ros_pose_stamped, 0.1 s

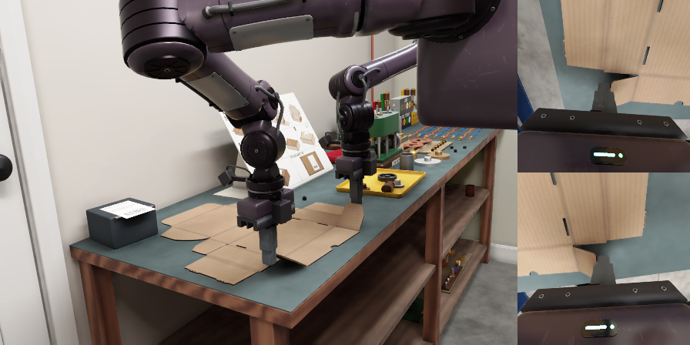R 378 -174 44, 0 0 -100, 0 -100 0, 0. L 378 160 36, 1 0 -100, 0 -100 0, 0. Base. Camera -139 782 397, 63 -74 -24, -77 -64 -6
right_pose: {position: {x: 0.3779, y: -0.1736, z: 0.0437}, orientation: {x: 1.000, y: 0.000, z: 0.001, w: 0.002}}
right_gripper: {position: 0.0000}
left_pose: {position: {x: 0.3780, y: 0.1603, z: 0.0362}, orientation: {x: -1.000, y: 0.001, z: -0.003, w: 0.002}}
left_gripper: {position: 0.0000}
base: {forward: 0.0000, left: 0.0000, turn_left: 0.000}

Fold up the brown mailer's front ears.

right_pose: {position: {x: 0.3782, y: -0.1657, z: 0.0501}, orientation: {x: 1.000, y: -0.001, z: 0.001, w: 0.001}}
right_gripper: {position: 0.0005}
left_pose: {position: {x: 0.3790, y: 0.1500, z: 0.0486}, orientation: {x: -1.000, y: 0.001, z: -0.002, w: 0.001}}
left_gripper: {position: 0.0001}
